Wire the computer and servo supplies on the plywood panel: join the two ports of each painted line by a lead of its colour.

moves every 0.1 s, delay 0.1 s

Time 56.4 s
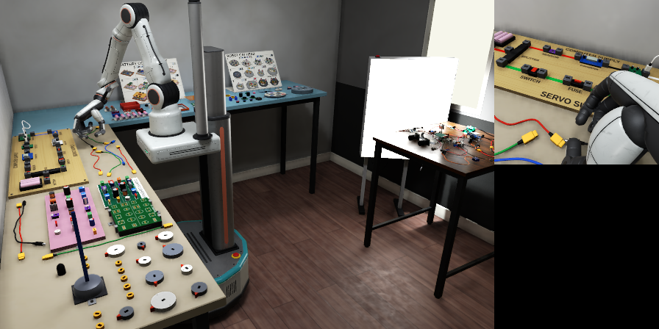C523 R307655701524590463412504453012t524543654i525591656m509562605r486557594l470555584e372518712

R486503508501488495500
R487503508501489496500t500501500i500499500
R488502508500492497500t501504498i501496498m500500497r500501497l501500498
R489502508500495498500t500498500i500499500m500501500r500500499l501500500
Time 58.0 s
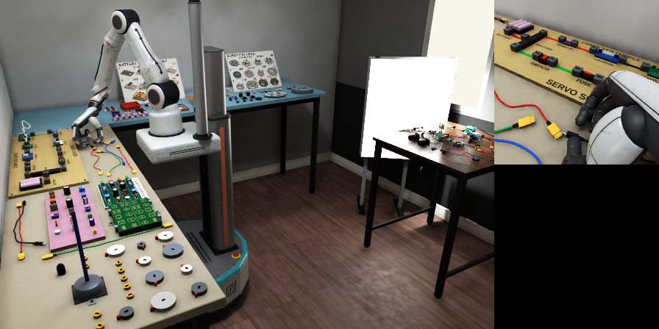C523 R305666701530590467421503438010t524544655i525589656m509562605r486557594l470555584e360525717

R501502500
hold
hold
Rt500503500i500497500
Rt500506500i500495500
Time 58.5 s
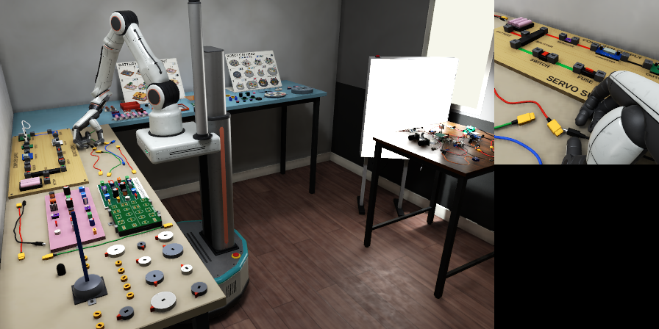C523 R305667701530590467421503438009t524545655i525589656m509562605r486557594l470555584e360525718

hold
Ri501495500
Rt500502500i501495500
Rt500502500i501495500
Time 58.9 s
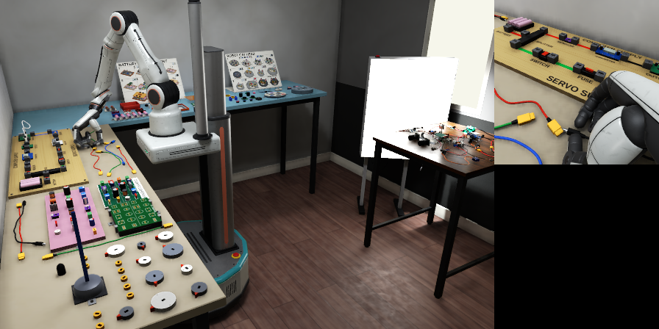C523 R305667701530590467421503438000t524551655i526583657m509562605r486557594l470555584e360525718

Rt500503500i500495500
Rt500504500i500495500
Rt500500499i500499499
Rt501504497i501496497m500500498r500500498l500500499
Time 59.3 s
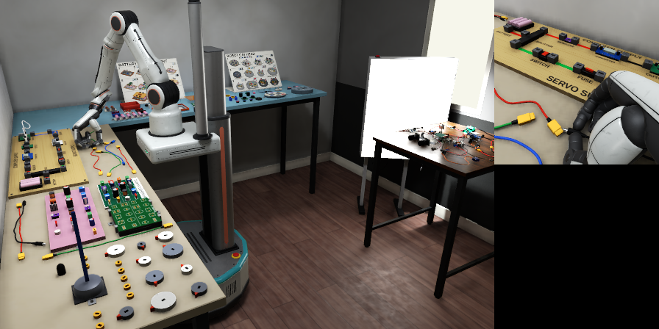C523 R305667701530590467421503438000t524552655i526579657m509562605r486557594l470555584e360525718

Rt501503498m500500497r500501497l500501498
R500497499t500504499m500500497r500501496l501501497
R500493499i500496499m500500497
R501488500m500500497r500500498l501500498
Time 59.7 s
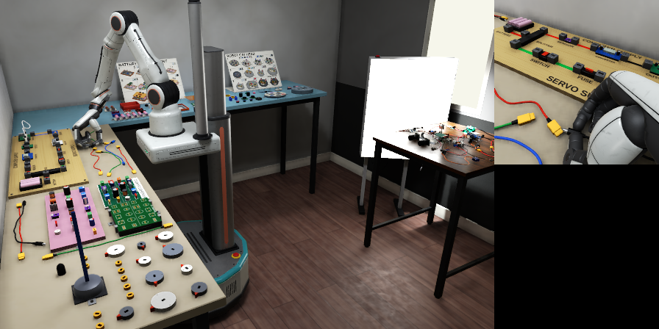C523 R305666701530590467421503438000t525553654i526578656m509562602r486558590l470556582e360525717

R501486500t501505498i501495498m500500496r500500497l500500497
R501491500t501506497i501494497m500500496r500500496l500500497
Rt501507497m500500496r500501496l500501497
Rt501508497i501493497m500500496r500501496l501501497
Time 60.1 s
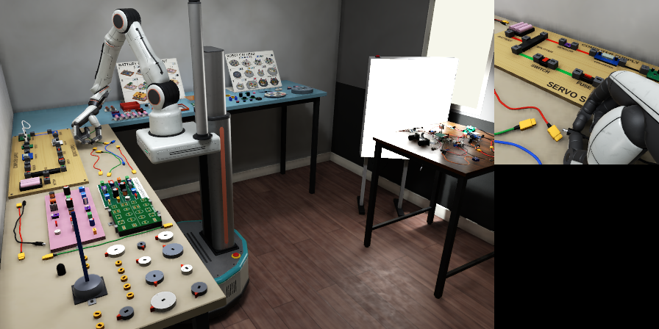C523 R305662701530590467421503438000t524553655i526578657m509562597r486558586l470557578e363523716

Rt501508496m500500496r500501496l501501497
Rt501508496i502492496m500500496r499501496l500501497
hold
R500493499500500501500m500501497r499501498l500501498
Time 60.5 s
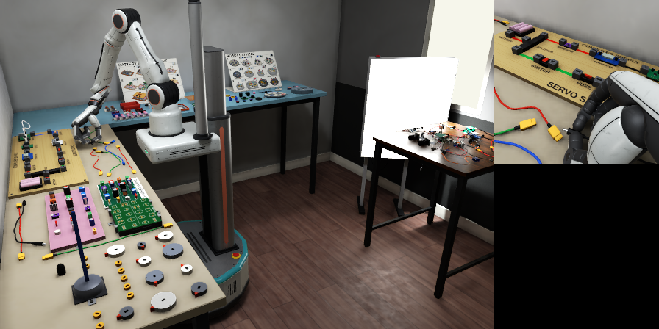C523 R305662701530590467421503438000t525553655i526578657m509562592r486559582l469558574e363523716

R500482499500499503500m500502498r500502498l500501498
R498474499501496506500
R492471498501493511500
R487475496501491513500t501510495i501490495m500500499
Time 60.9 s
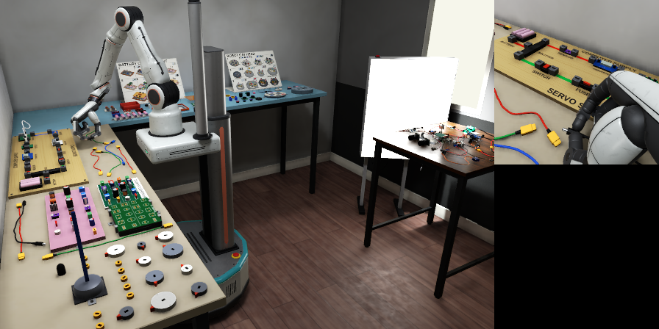C523 R303652700522593470425497434000t525553655i527578657m509564590r486561580l469559572e370519712

R484481496501490514500t501512494i502489493
R481487496502490515500t501513494i502487493
R481491495501490515500t501514493i502486492
R481493495501490515500t501515493i502486492m500500501l501500501
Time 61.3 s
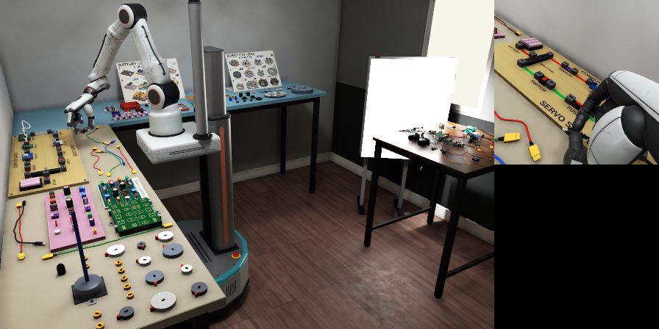C523 R295646699508596474437485424000t524553655i526578657m509564589r486561580l469559572e371518710

R480495496502490515500t502515492
R480495496502490515500t502516492i503485491r500500501
R480495496501490515500i503484491m500500501
R480495496501490515500t502517491i503484490
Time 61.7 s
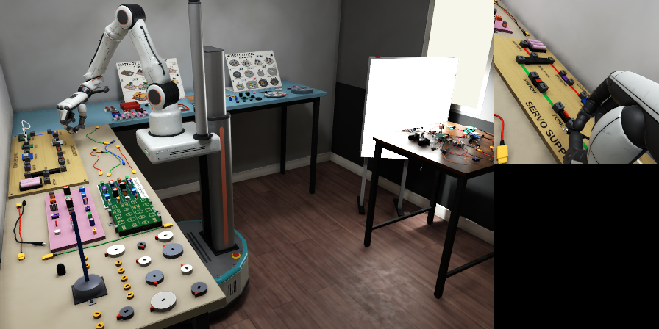C523 R285644697490597477454475415000t524554655i526578657m509564590r486561581l469559573e368519710

R480496496502490515500
R480497496502491516500t503518490i500483489m500500499r499501499l500500499
R480497496502491516500i494486491
R480497497502491515500
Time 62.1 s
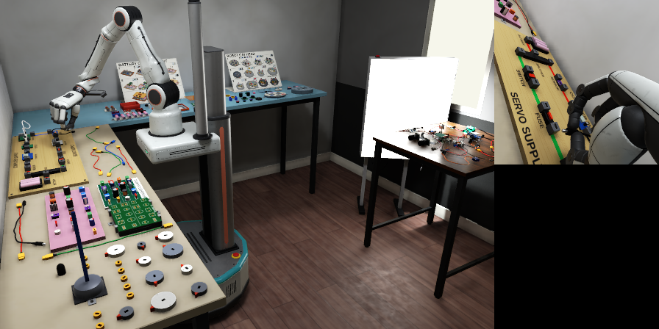C523 R274642695469592476477468408000t522554655i528577657m509564590r485561580l469559573e364521711

R480497497502491515500
R480499496502490515500
R480498496502490516500
R480499497502491516500
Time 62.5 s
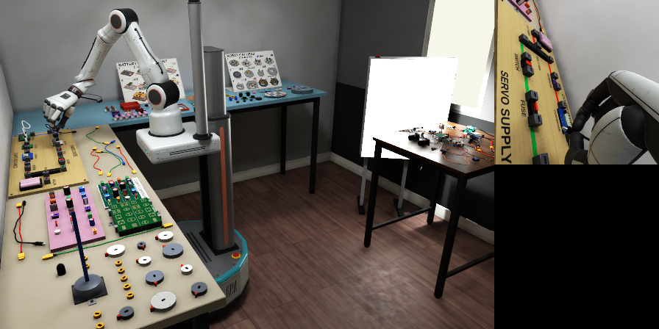C523 R264641693453584473499469405000t523554655i527577657m509564589r485561580l469559572e359524713

R480499497502491515500
R480499497502491515500
R479499497502491516500
R479500497502491516500
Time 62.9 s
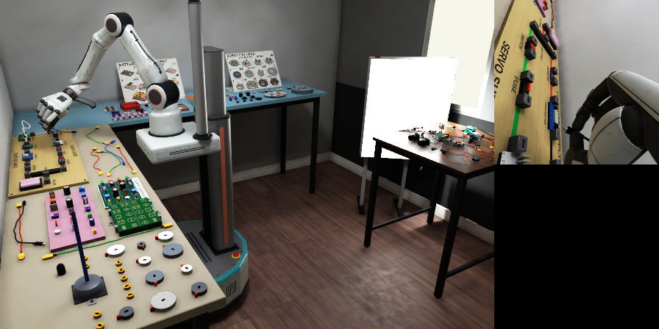C523 R255640691440574468517473405000t523554655i527577657m509564589r485561580l469559572e352529715

R480500496502491515500
R479501496503491516500
R479502497503491516500
R479503497502492516500
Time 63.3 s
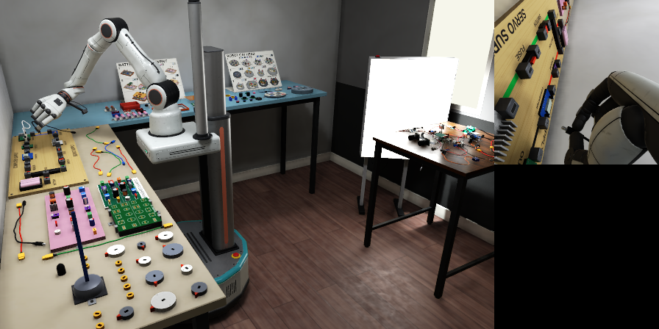C523 R243640689428557460538484409000t523554655i527577657m509564589r485561580l469559572e345535717

R478504497502492515500t505518490i503483489r500500499
R479509497503492514500t503515493i502486492m500501499
R482517498502494512500t503515492
R487521498501496509500t502517491i503484490
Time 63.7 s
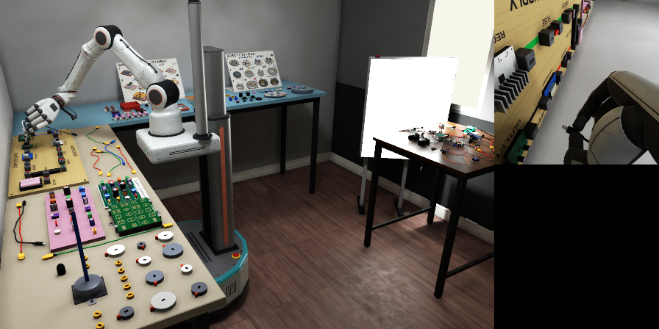C523 R235643687423544453550495413000t524554655i526577657m509564589r485561580l469559572e336544719

R495519499501498505500t503519490i503482489
R500512500501499502500
R502504500
R501500500t504517491i501484490
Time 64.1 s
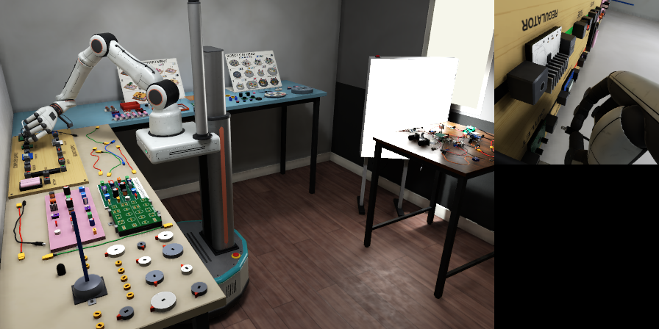C523 R232650687422540451553499415000t523554655i528577657m509565588r485561580l469559572e333549720

Rt503513494i501487493r500501499l500500499
Rt503509496i501491495
hold
Rl501500500
